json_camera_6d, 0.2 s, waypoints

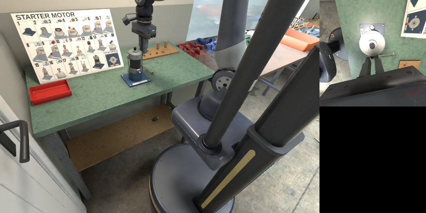R -80 -276 786, -9 72 68, -76 -50 42, 14. Base. Camera 1353, 9 -72 -69
{"arm": {"position": [-0.080, -0.276, 0.786], "rotation": [-0.648, 0.476, -0.595, -0.756, -0.498, 0.424], "gripper": 0.014}, "base": [0.000, 0.000, 0.000]}

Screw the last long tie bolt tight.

{"arm": {"position": [-0.081, -0.276, 0.787], "rotation": [-0.604, 0.503, -0.618, -0.791, -0.471, 0.391], "gripper": 0.006}, "base": [0.000, 0.000, 0.000]}
